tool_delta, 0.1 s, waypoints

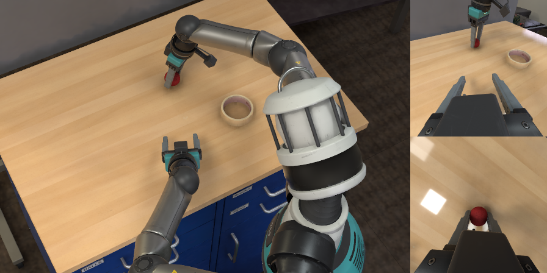R -31 1499 1179, -18 98 8, 49 2 87, 37. L -5 1455 947, -4 54 84, 99 -6 9, 64. Camera 1521, 3 83 55, 100 -4 0

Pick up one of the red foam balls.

R443418490500467511499 L500500500500500499500
